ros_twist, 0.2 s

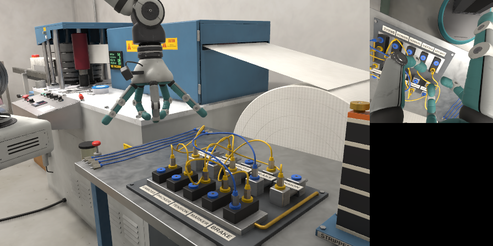R 307 -306 999, -8 -8 -99, 76 64 -11, 40, tips 0 -29 132, 113 -37 129, 16 23 132, -16 23 132, -113 -36 129. Base. Camera -289 -756 1189, 82 50 -26, 51 -86 -3

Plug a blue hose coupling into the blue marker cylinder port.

twist: {linear: {x: 0.054, y: 0.274, z: -0.016}, angular: {x: -0.10, y: 0.12, z: -0.97}}
gripper: {position: 0.041}
thumb: {thumb_x: 0.000, thumb_y: 0.000, thumb_z: 0.000}
index: {index_x: 0.000, index_y: 0.000, index_z: 0.000}
middle: {middle_x: 0.000, middle_y: 0.000, middle_z: 0.000}
ring: {ring_x: 0.000, ring_y: 0.000, ring_z: 0.000}
little: {little_x: 0.000, little_y: 0.000, little_z: 0.000}
cmd_vel: {linear: {x: 0.000, y: 0.000}, angular: {z: 0.00}}
